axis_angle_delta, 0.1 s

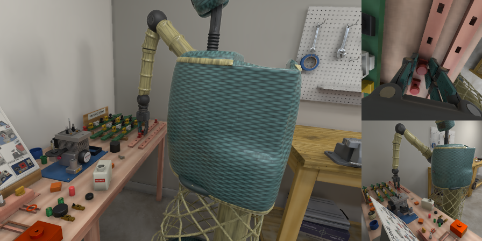R 573 -326 34, 0 0 -100, -98 -21 0, 28. Base. Camera -151 749 529, 36 -88 -29, -91 -40 7

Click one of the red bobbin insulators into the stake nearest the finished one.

position: 0.0 0.0 0.0; rotation: -0.97 -0.23 -0.07 0.1; gripper: 0.0
base: 0.0 0.0 0.0
